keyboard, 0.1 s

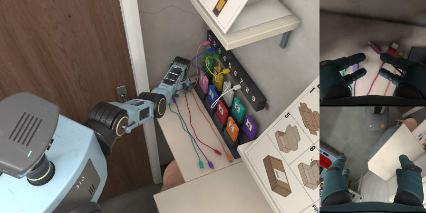R -129 675 122, 0 100 0, 49 0 87, 112, tips 19 -66 131, 19 66 131, -19 66 131, -19 -66 131. L 21 1230 998, -5 99 9, 89 1 45, 26, tips 19 21 109, 19 -21 109, -19 -21 109, -19 21 109. Base. Camera 1240, -5 80 60, 100 6 0

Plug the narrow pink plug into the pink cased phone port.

L> f3
